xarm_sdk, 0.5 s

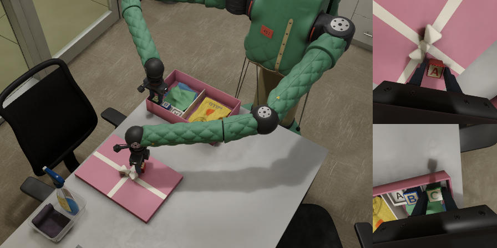R 600 -369 834, 0 0 -100, 0 -100 0, 35. L 933 -209 819, 0 -1 -100, -92 -39 0, 45. Base. Camera 1609 476 2324, -51 -34 -79, -56 83 1
right.set_servo_cartesian([599.8, -368.8, 834.3, 179.8, 0.0, 0.2])
right.set_gripper_position(270)
left.set_servo_cartesian([933.0, -208.8, 819.4, 179.8, -0.3, -66.9])
left.set_gripper_position(348)
base.move(0.0, 0.0, 0.0)

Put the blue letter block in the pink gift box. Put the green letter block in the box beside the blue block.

right.set_servo_cartesian([599.8, -369.0, 826.8, 179.8, -0.1, 0.2])
right.set_gripper_position(2)
left.set_servo_cartesian([932.0, -209.0, 816.7, 179.8, -0.3, -66.9])
base.move(0.1, 0.0, 0.0)
